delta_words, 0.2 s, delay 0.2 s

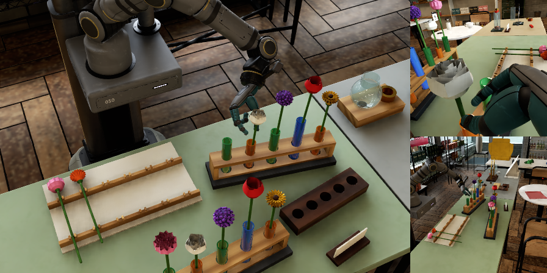R 114 952 854, 32 62 -71, -91 0 -41, 8, tips 13 25 104, 13 54 105, 5 37 62. Base. Camera 1102, 0 75 66, 100 0 0

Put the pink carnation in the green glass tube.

R left 27 up 14 near 10 tipnear 3 ccw 9 tipleft 10 open 1t500500500i500499500m500500500 B500500500
